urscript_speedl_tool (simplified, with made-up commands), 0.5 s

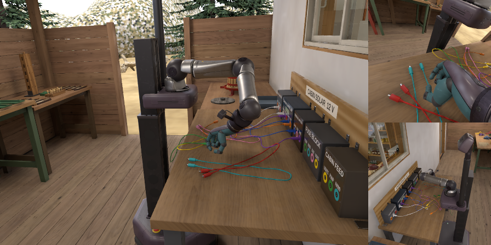R 94 453 954, -29 94 -18, -52 0 86, 7, tips 17 31 106, 18 63 108, 7 43 74, -10 40 66, -21 39 59. Base. Camera 1309, -2 32 95, 100 5 0

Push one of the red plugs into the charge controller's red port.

speedl(in_tool([0.002, -0.002, 0.002, 0.00, 0.00, 0.00]), a=5)
rq_move(235)
set_thumb([0.000, 0.000, 0.000])
set_index([0.000, 0.000, 0.000])
set_middle([0.000, 0.000, 0.000])
set_ring([0.000, 0.000, 0.000])
set_little([0.000, 0.000, 0.000])
set_base([0.004, -0.153, 0.004])
